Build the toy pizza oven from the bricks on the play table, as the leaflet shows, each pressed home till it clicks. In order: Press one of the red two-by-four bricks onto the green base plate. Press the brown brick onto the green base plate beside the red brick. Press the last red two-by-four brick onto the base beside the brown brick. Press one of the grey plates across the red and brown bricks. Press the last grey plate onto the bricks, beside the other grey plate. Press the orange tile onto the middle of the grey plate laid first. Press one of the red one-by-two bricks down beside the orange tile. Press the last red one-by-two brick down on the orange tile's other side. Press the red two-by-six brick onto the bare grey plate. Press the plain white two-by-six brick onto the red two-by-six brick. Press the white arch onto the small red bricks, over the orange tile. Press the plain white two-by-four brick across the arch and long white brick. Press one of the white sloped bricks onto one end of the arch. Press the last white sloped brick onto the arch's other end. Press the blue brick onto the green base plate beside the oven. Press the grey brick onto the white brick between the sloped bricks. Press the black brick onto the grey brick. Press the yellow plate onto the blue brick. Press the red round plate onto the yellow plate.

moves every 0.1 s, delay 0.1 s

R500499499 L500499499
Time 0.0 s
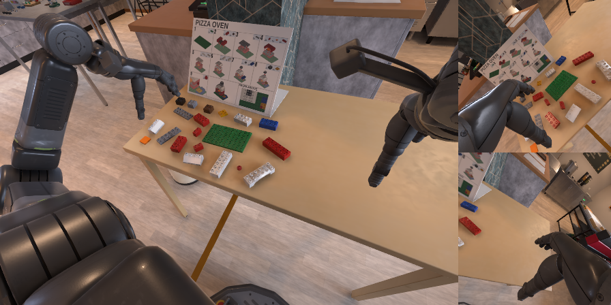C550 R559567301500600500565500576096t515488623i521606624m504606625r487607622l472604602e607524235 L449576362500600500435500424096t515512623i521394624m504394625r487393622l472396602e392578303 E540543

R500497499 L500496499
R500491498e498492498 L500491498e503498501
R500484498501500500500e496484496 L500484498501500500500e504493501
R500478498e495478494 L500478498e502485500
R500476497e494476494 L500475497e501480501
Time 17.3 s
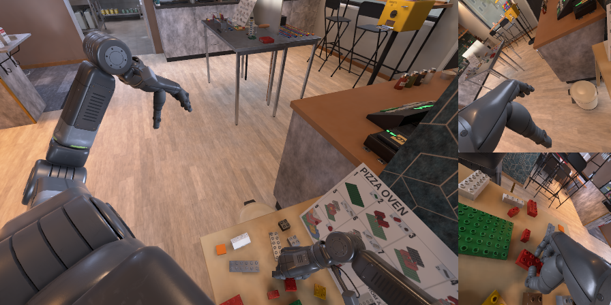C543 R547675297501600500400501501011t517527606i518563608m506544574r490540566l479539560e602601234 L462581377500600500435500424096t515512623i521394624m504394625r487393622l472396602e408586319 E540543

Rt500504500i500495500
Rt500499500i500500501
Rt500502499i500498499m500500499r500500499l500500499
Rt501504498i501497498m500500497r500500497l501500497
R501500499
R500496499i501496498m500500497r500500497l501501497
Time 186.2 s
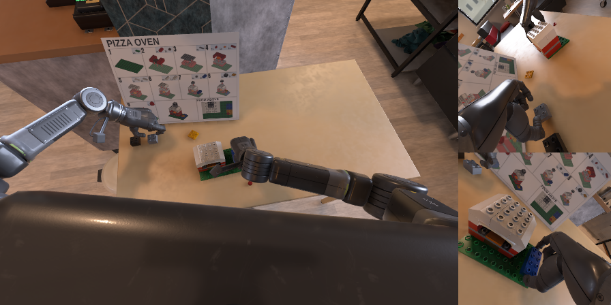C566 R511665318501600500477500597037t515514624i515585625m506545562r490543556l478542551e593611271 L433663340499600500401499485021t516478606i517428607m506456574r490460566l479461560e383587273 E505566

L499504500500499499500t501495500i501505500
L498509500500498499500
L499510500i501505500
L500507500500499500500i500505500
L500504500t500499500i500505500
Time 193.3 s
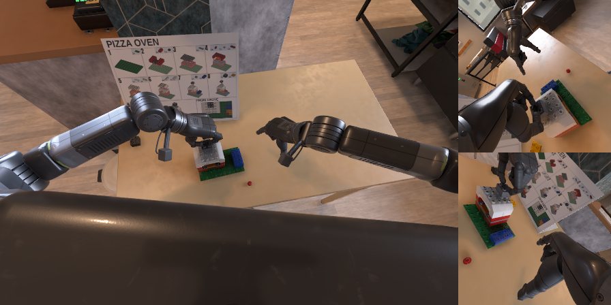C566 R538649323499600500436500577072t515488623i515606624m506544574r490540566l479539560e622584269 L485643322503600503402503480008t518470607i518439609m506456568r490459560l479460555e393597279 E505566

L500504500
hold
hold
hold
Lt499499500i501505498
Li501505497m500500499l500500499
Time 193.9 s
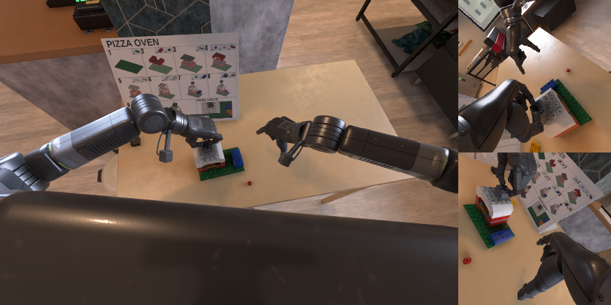C566 R538649323499600500436500577072t515488623i515606624m506544574r490540566l479539560e622584269 L485644322503600504402504480008t518470606i518438608m506456568r490459560l479460555e393597279 E505566

L499504499t499498500i501506497m500500498r500499498
L499508499499500501500t499498499m500499498l500499498
L499510498m500499498
L498511498499500501500r500499498
L498511498498500503500m500500499l500500499
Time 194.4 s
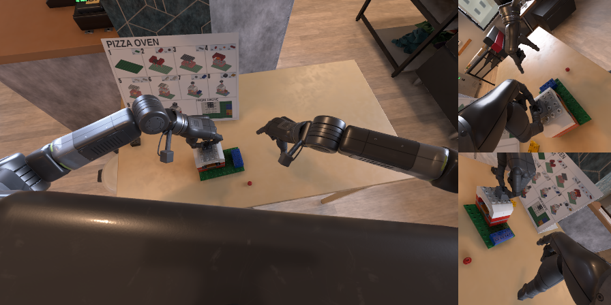C566 R538648323499600500436500577072t515488623i515606624m506544574r490540566l479539560e622584270 L485646322502600503402503480008t517470606i518438608m506455566r490458559l478459553e393598279 E505566

L498512497498500505500t500497499i501506499
L498512497499500500500
L498512497500500495500
L498512497500500498500
L499511497499501503500
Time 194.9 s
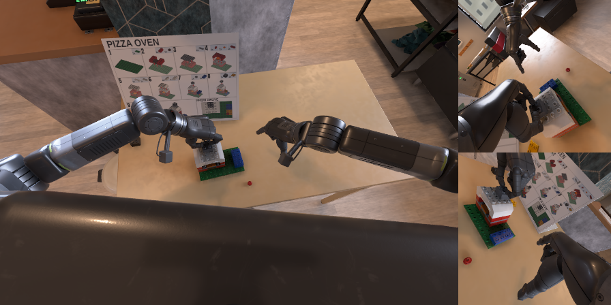C566 R538649323499600500436500577072t515488623i515606624m506544574r490540566l479539560e622584270 L485646322505600504402505479008t517469605i518437607m506456565r490457557l478459552e393597279 E505566

L499508498
L500505498
L500502499500500500500
L500500499
L500500499
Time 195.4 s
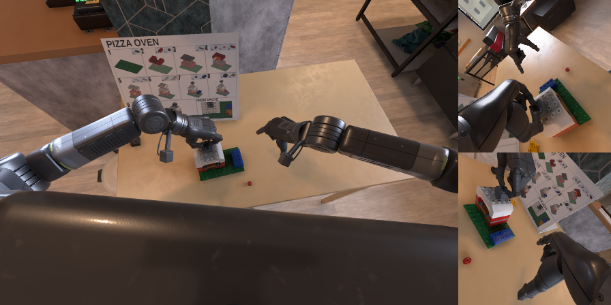C566 R538649323499600500436500577072t515488623i515606624m506544574r490540566l479539560e622584269 L485645321503600503402503480008t517470607i518438608m506456565r490457557l478459552e393597279 E505566

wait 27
L500499500i501504498
L500497500t500499499i500502499
L500493500t500501500i500499500
L499489500501500500500
L495484501t500503500i500498500
L487483503t499506500i499493500m500501503r500500502l500500502
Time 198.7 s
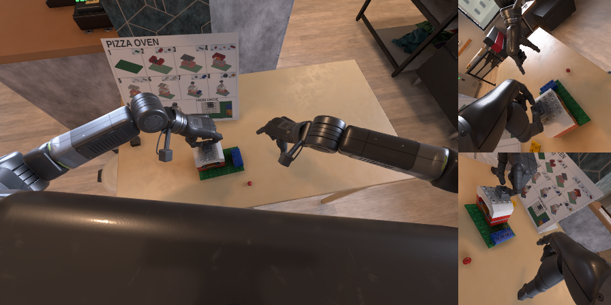C566 R538649323499600500436500577072t515488623i515606624m506544574r490540566l479539560e622584269 L485642321502600504402503480009t517471607i518438608m506456565r490457557l478459552e392596279 E505566

L471488507t499509500i499490499m500501505r500500504l500500503
L457496510499500500500t499506499m500500506l500501503
L448504512m500500506r500502506l500500503
L445509513499500501500r500502504l501502503
L444512512499500501500r500502503l501501503
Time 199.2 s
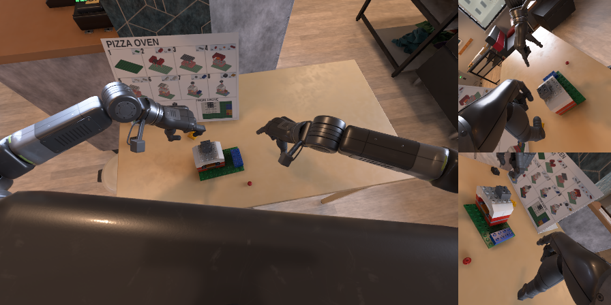C566 R538649323499600500436500577072t515488623i515606624m506544574r490540566l479539560e622584269 L468639326502600503402503480022t516479606i517428608m506456571r490458562l478460556e382586275 E505566

L446514512499500501500m500500501r500500502l501501503
L446517513
L448518513499500501500
L447521513
L450523511
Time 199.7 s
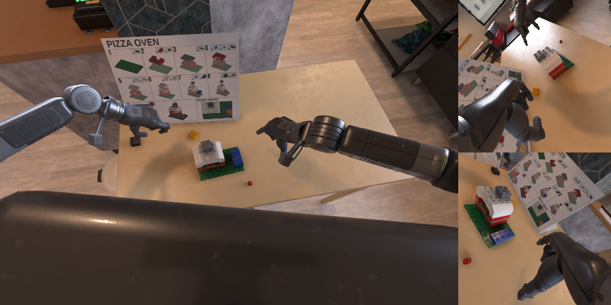C566 R538648323499600500436500577072t515488623i515606624m506544574r490540566l479539560e622584269 L439647333501600501402501480022t516479606i517427608m506457574r490459566l479461560e375577269 E505566

L455524510499500501500
L463525508
L477523506
L489519503
L497510501
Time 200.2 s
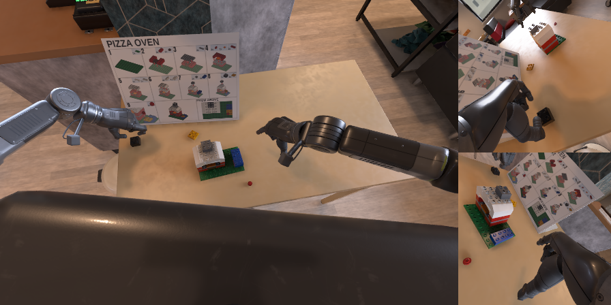C566 R538648323500600500436500577072t515488623i515606624m506544574r490540566l479539560e622584269 L417662338501600500402501480022t516479606i517427608m506457574r490459566l479461560e378582269 E505566

hold
hold
hold
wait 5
L500504499500499500500t500498500i500503500
L500509499500498500500t501495500i500505500
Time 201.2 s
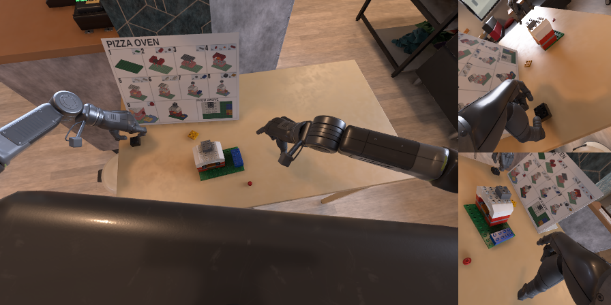C566 R538648323500600500436500577072t515488623i515606624m506544574r490540566l479539560e622584269 L416663338500600500402500480022t516479606i517427608m506457574r490459566l479461560e378582269 E505566

L500510499
L500507499i501505500
L501504499i500505500
Lt500498500i500505500
Lt500498500i500505500
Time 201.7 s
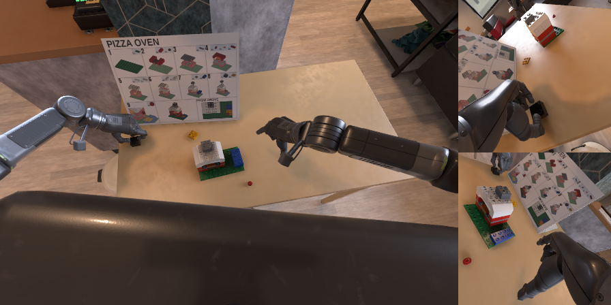C566 R538648323500600500436500577072t515488623i515606624m506544574r490540566l479539560e622584269 L416667338500600500402500478013t517474606i517434608m506457574r490459566l479461560e379585269 E505566

Lt500497500i500505500
Lt500496500i500505500
Lt500496500i500505500
L500499500t500499500i500502499
L500499500t501497498i501504497m500500498r500500498l500500498
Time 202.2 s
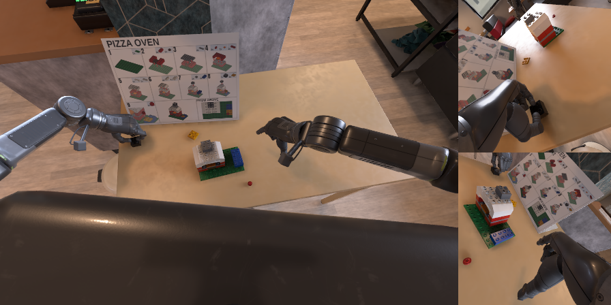C566 R538648323500600500436500577072t515488623i515606624m506544574r490540566l479539560e622584269 L416667338500600500402500478008t517471607i518439609m506457574r490459566l479461560e379585269 E505566

L500496500m500500497r500500497
L501491500m500500497l501500497
L501485500m500500497r499500497
L501482500t499498499m500500497r499500497l501500498
L500486500m500500497l500500498
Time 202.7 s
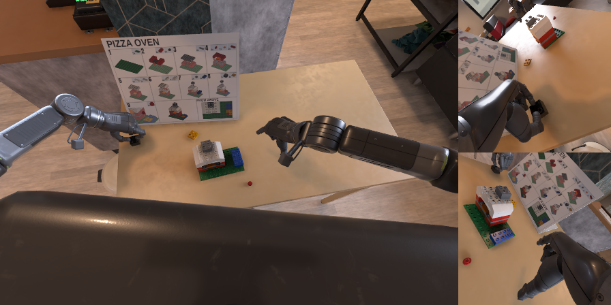C566 R538648323500600500436500577072t515488623i515606624m506544574r490540566l479539560e622584269 L416664338500600500402500478008t518470606i518438608m506456570r490459563l479461557e378583268 E505566

Lm500500497r500500497l500500498
hold
Lm500500497r500499498l500499498
hold
hold
Lt499498498m500499499r500499499l500499499
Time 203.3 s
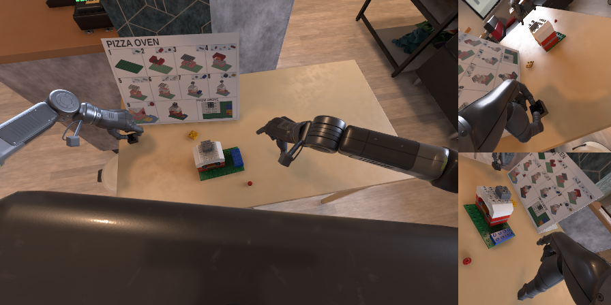C566 R538648323500600500436500577072t515488623i515606624m506544574r490540566l479539560e622584269 L416661338500600500402500478007t518470607i518438608m506456565r490459559l478460553e377581268 E505566

hold
hold
hold
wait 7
L507490498
L515480497
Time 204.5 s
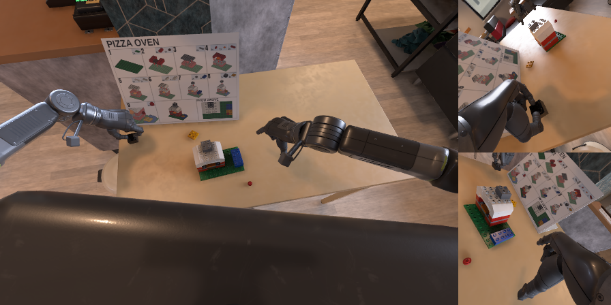C566 R538648323500600500436500577072t515488623i515606624m506544574r490540566l479539560e622584269 L416661338500600500402500478008t518470607i518438608m506455564r490458558l478459552e377581268 E505566

L527474495e493484500
L538472492500500501500e494486502
L547472490
L551473489499501501500
L553475489
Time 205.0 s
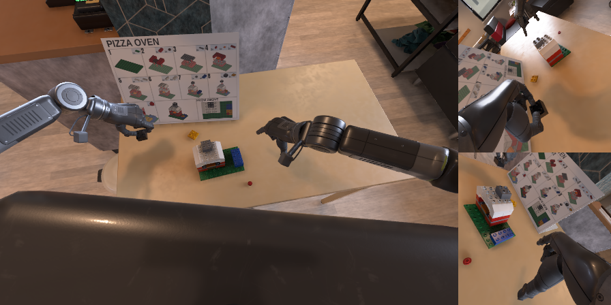C566 R538648323500600500436500577072t515488623i515606624m506544574r490540566l479539560e622584269 L432648334499600500402499478008t518470607i518438608m506455564r490458558l478459552e374575268 E505566

L555478489
L556479489499500500500
L556481488499501501500
L556484488
L556488488
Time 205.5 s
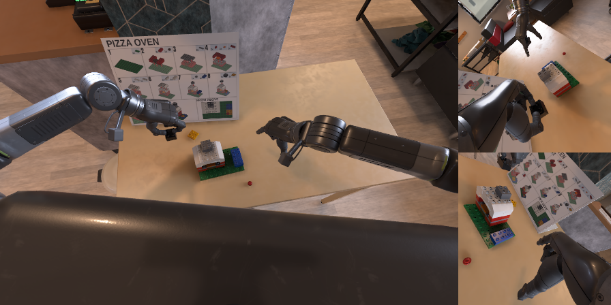C566 R538648323500600500436500577072t515488623i515606624m506544574r490540566l479539560e622584269 L461637328497600499402497480008t518470607i518438608m506455564r490458558l478459552e380582276 E505566

L551494490499500500500
L543500491
L527507494
L513512497500501501500
L503509499
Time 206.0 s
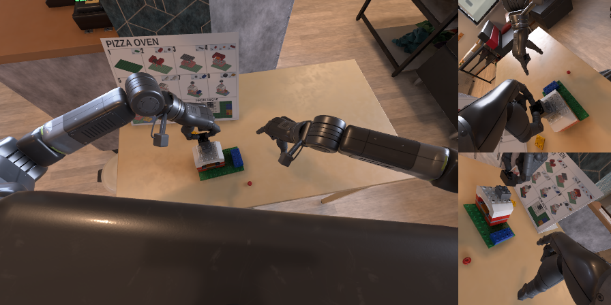C566 R538648323499600500436500577072t515488623i515606624m506544574r490540566l479539560e622584269 L484635323496600498402496480008t518470607i518438608m506455564r490458558l478459552e393593285 E505566

L499503499500500500500
L499500499
hold
hold
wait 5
L499500499500499499500
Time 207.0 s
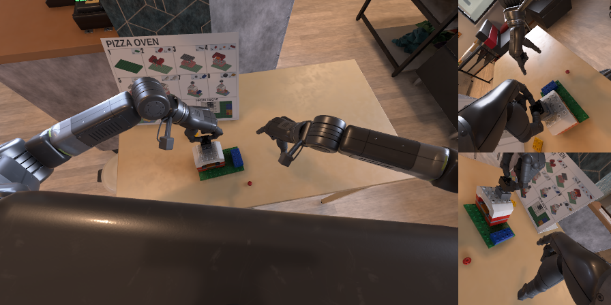C566 R538648323499600500436500577072t515488623i515606624m506544574r490540566l479539560e622584269 L485638322496600498402495481008t518470607i518438608m506455564r490458558l478459552e395595285 E505566

L499500498500499497500
L499501498500499498500
L500503498
L501503499
L500503500
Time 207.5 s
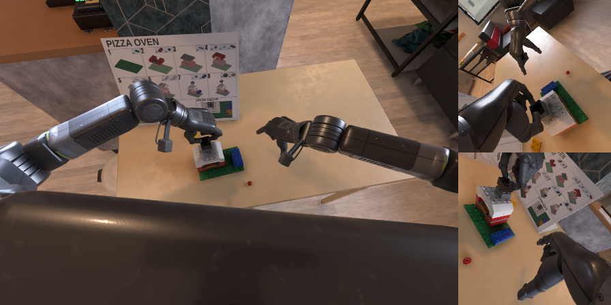C566 R538648323499600500436500577072t515488623i515606624m506544574r490540566l479539560e622584269 L485639322498600498402498479008t518470607i518438608m506455564r490458558l478459552e394595284 E505566

hold
hold
hold
hold
L500504499
L499508499
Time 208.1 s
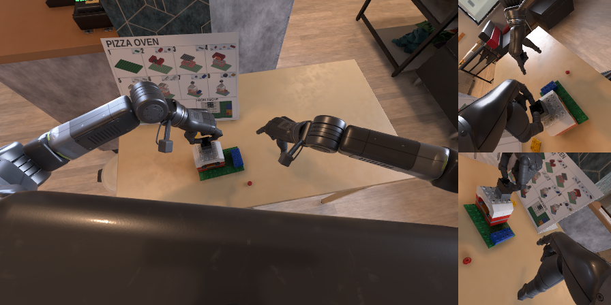C566 R538648323499600500436500577072t515488623i515606624m506544574r490540566l479539560e622584269 L485639322498600498402498479008t518470606i518438608m506455564r490458558l478459552e394595284 E505566

L499510498499500501500
L498511498
L499511498498500503500
L498511498498500504500
L498511498499500500500
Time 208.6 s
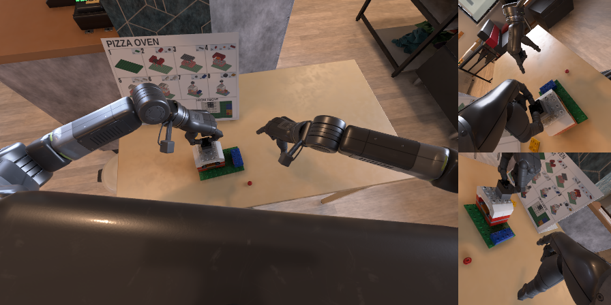C566 R538648323499600500436500577072t515488623i515606624m506544574r490540566l479539560e622584270 L485641322496600497402496479008t518470606i518438606m506455564r490458558l478459552e395596284 E505566

L497511497500500496500
L498511497500500499500
L499510498499500504500
L499507498
L500504499499500501500
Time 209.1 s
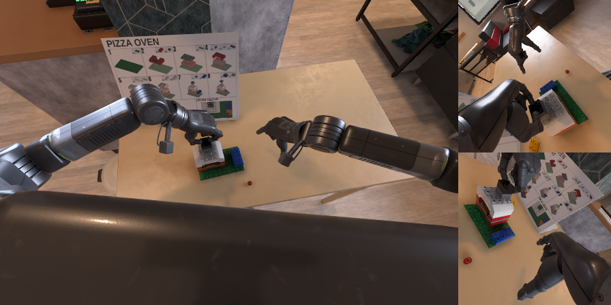C566 R538648323499600500436500577072t515488623i515606624m506544574r490540566l479539560e622584270 L485641322498600497402497479008t518470606i518438606m506455564r490458558l478459552e394595283 E505566

L500501499500500500500
L500500500
L500500500
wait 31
L499499500t500499499i500503499
L499497500t500499500i500501500
L500493500t500501500i500499500
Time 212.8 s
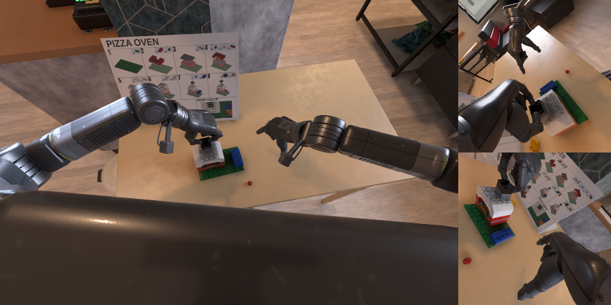C566 R538648323499600500436500577072t515488623i515606624m506544574r490540566l479539560e622584269 L485640322498600497402497479008t518470607i518438607m506455564r490458558l478459552e394595283 E505566

L500489501501501499500t500502500i500498500
L495488507501505499500t500503500i500497500
L489489515500509500500t499505500i499493500m500501505r500500502l501502502
L481490526500515500500m500500506l501502503
L474491536500520500500m500500506r500501506l500501503
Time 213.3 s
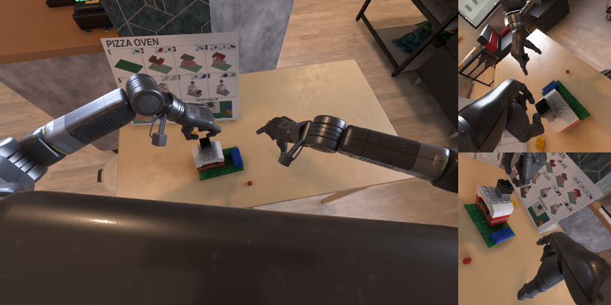C566 R538648323499600500436500577072t515488623i515606624m506544574r490540566l479539560e622584269 L482635326498600498401498489015t517474607i517433608m506456567r490458559l479460553e393591288 E505566

L471490542500523499500m500500505l500500502
L469489545501526499500m500501504r500501505l500500502
L469489545501527499500r500500502
L470490543501526499500r500500502l500500502
L472491540501523499500m500500501
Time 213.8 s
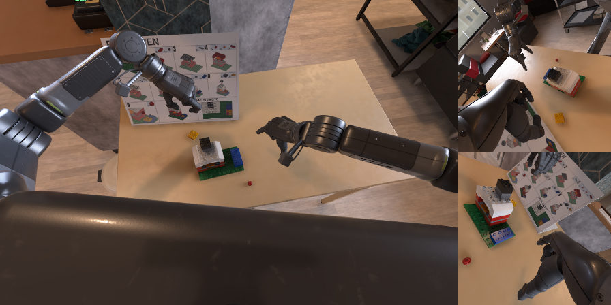C566 R538648323500600500436500577072t515488623i515606624m506544574r490540566l479539560e622584269 L468631347499600499404499528017t517476607i517431608m506457573r490459565l478461557e398585298 E505566

L475492534500520500500l500500502
L482496524500515500500
L489499515501510500500l501500501
L494500506501504501500
hold
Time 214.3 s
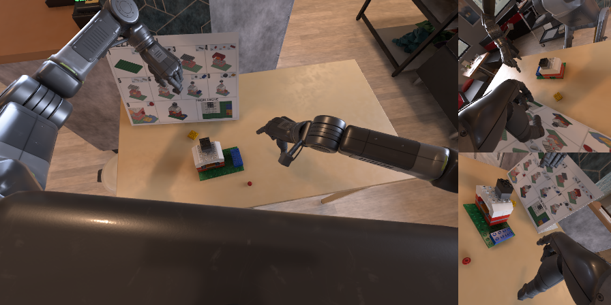C566 R538648323499600500436500577072t515488623i515606624m506544574r490540566l479539560e622584269 L457628363501600500418501558017t516476607i517431608m506457574r490459566l478461559e409579310 E505566

hold
hold
hold
hold
L500500499
hold
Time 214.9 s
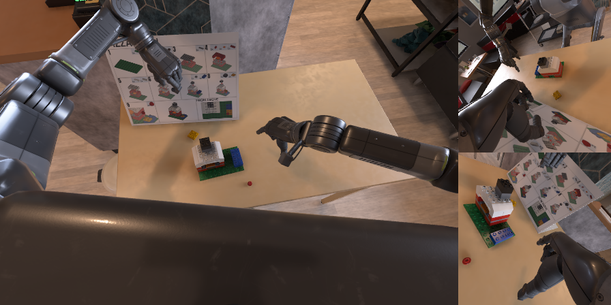C566 R538648323499600500436500577072t515488623i515606624m506544574r490540566l479539560e622584269 L456628364500600500419500558017t516476607i517431608m506457574r490459566l479461559e410579311 E505566

hold
hold
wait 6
R499488499t500509502i500491502
R495475500t500514502i500485502
R484466504500498500500t500515499i500484497
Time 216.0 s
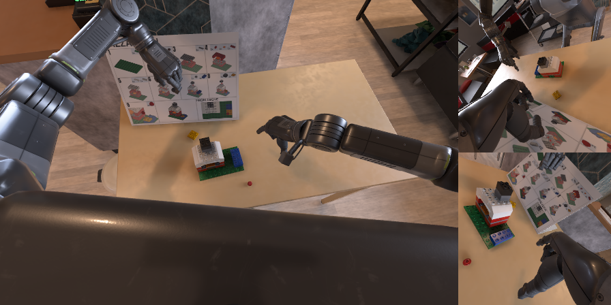C566 R537645323499600500436499577065t515492624i515601625m506544574r490540566l479539560e622583269 L456628364500600500419500558017t516476607i517431608m506457574r490459566l479461559e410579311 E505566

R471465508500496500500t500511496i500488493
R457473512500494499500t500509490i500489486e472500539
R447483515500493499500t501511484i501489486
R443494517500492500500t501509486i501490490
R444503516500492500500t501511491i501497495
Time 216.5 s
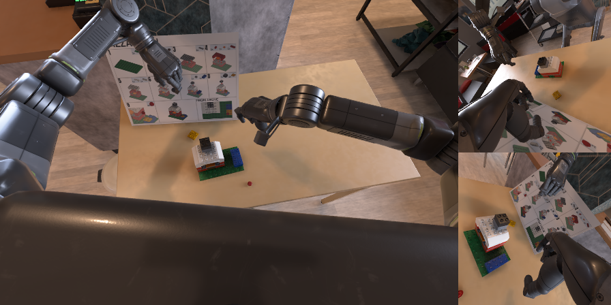C566 R517632329500600500429500571033t516513612i516577610m506544574r490540566l479539560e611582285 L456628364500600500419500558017t516476607i517431608m506457574r490459566l479461559e410579310 E505566

R444510515500492500500t500504497i500498499
R445516515501492500500t500504499i500497500e449508524
R447522515501493501500t500501499i501497499e450508519
R450527515501493501500t500508498i501491497m500500498r500500498l500501498
R455533514501493500500t500501500i500499500m500499500r500500501l501500500
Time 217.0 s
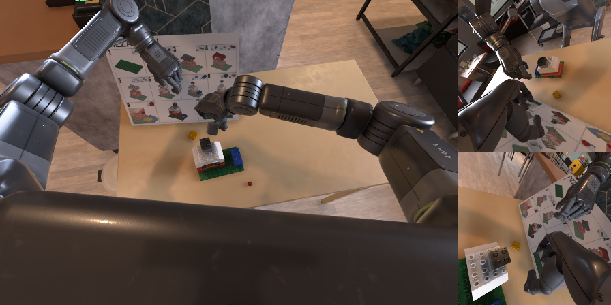C566 R485642339500600499419501559021t516522606i517571606m506544574r490540565l479539559e579588301 L456628363500600500419500558017t516476607i517431608m506457574r490459566l479461559e410579310 E505566

R460538512501494500500t501504499i501495499m500500499r500500499l500500499
R469542508500496501500t500497501i499504502m500500501r500500501l500500501
R479541506501497501500t500498501r500500501
R490535503
R497526501
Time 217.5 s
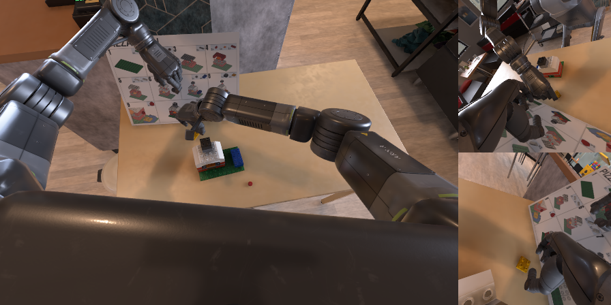C566 R470661344501600499415501552021t516522606i517572608m506544574r490540566l478539560e561593301 L456628363500600500419500558017t516476607i517431608m506457574r490459566l479461559e410579310 E505566

R501514500
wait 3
R501499499
hold
hold
R502499498
